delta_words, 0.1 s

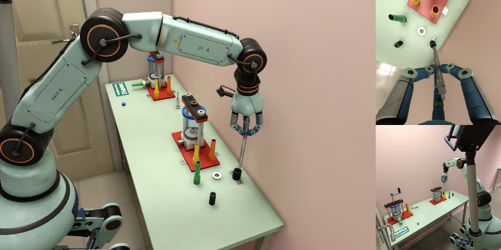R 198 522 668, 14 99 6, 92 -15 37, 6, tips 0 -11 146, 10 6 146, -10 6 146. Base. Camera 741, 2 60 80, 100 -3 0

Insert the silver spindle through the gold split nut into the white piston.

R left 6 up 50 away 6 open 4t500518489i476486482m524487483
